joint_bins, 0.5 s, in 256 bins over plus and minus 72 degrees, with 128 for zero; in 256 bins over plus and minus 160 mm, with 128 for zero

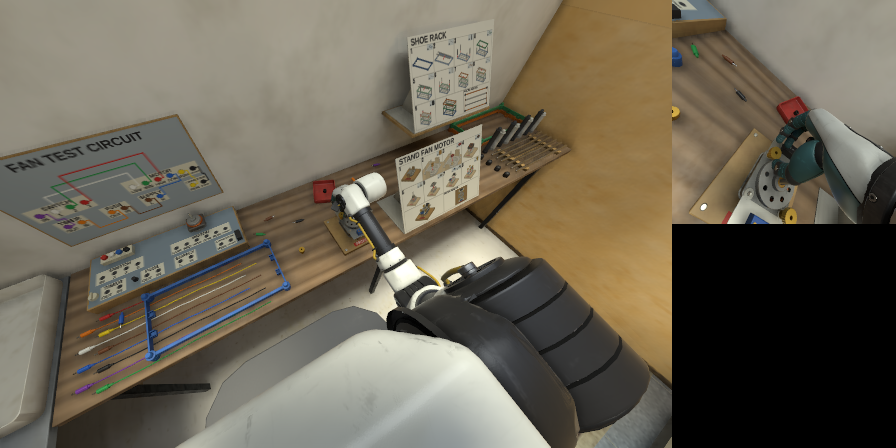R joints 8 16 101 18 -72 -3, 487 -301 912, 0 0 -100, 99 11 0, 25, tips 14 27 124, 24 66 125, 6 67 125, -10 40 65, -21 39 59. Torso joints 459. Base. Head -29 55. Camera 54 -37 1553, 50 -28 -82, -49 -87 0

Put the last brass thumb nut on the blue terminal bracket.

129 126 128 141 125 105 78 129 126 128 128 130 128 128 130 128 128 128 128 128 128 128 128 128 128 128 128 128
